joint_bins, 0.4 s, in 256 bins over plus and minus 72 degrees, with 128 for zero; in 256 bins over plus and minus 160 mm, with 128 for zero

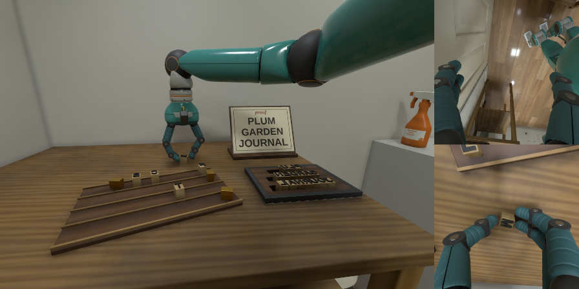R joints 75 62 -47 73 77 -92 -37, 583 -358 30, 1 0 -100, 48 88 0, 26, tips 0 -22 146, 12 21 146, -12 21 146. L joints -42 95 105 140 -47 108 -64, 194 339 275, 1 0 -100, -50 -87 -1, 126, tips 0 75 145, 12 -74 147, -12 -74 147. Torso joints 436. Base. Head -46 16. Camera 169 -67 201, 67 -69 -27, -72 -70 0

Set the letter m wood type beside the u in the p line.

128 128 128 128 128 128 128 35 128 132 128 128 125 128 128 124 128 128 128 128 128 128 128 128 255 128 128 128 128 128 128 128 128 128 128 128 128 128 128 128
